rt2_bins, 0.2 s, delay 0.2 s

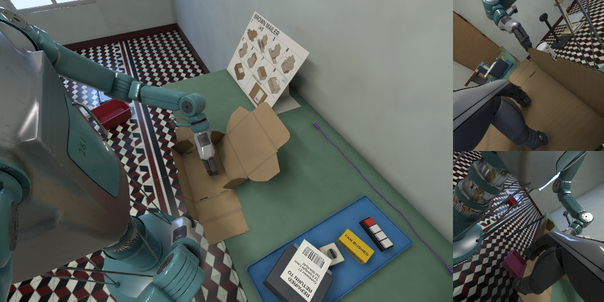R 257 -219 845, 22 4 -97, 9 99 6, 50, tips 15 14 124, 22 80 126, 4 80 125. L 404 5 817, 9 -2 -100, 11 99 -1, 67, tips 16 -5 124, 21 -86 125, 4 -87 125. Base. Camera 279 -422 1467, 26 55 -79, 89 -45 -2

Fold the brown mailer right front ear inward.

0 130 142 124 124 101 125 120 128 128 128 128 128 128 128 128 128 128 128 128 128 128 128 82 128 128 128 128 128 128 128 128 128 128 128 128
